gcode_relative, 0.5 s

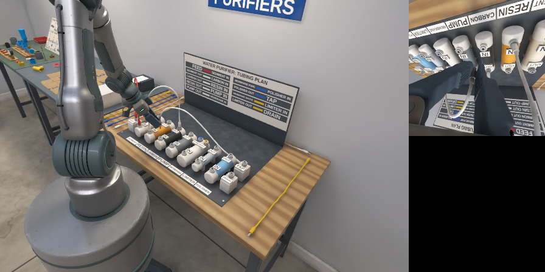R 341 286 155, 51 -10 -86, 21 98 1, 10. Base. Camera 14 -581 727, 45 68 -57, 85 -53 4

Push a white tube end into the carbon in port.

G91 G1 X-1.4 Y8.4 Z-26.8 A0.6 B-0.5 C0.4 S0.2
